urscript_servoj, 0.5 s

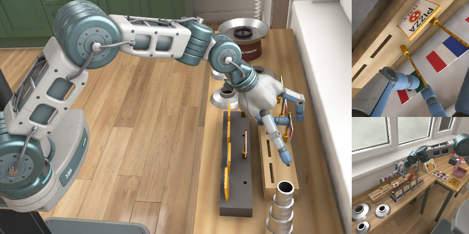R joints 51 -87 42 80 18 25 22, 700 142 132, 57 7 -82, 82 0 57, 13, tips 0 8 147, 124 0 137, 0 39 157, -126 0 136. Torso joints 543. Camera 588 -527 729, -18 74 -65, 98 14 -10
servoj([0.8870, -1.5153, 0.7290, 1.4012, 0.3101, 0.4401, 0.3895])
rq_move(235)
set_thumb([0.000, 0.008, 0.147])
set_index([0.124, 0.000, 0.137])
set_middle([0.000, 0.039, 0.157])
set_ring([-0.126, 0.000, 0.136])
set_torso([0.543])

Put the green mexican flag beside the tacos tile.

servoj([0.8883, -1.5180, 0.7288, 1.4040, 0.3100, 0.4375, 0.3909])
rq_move(242)
set_thumb([0.000, 0.008, 0.146])
set_index([0.126, 0.000, 0.135])
set_middle([0.000, 0.034, 0.159])
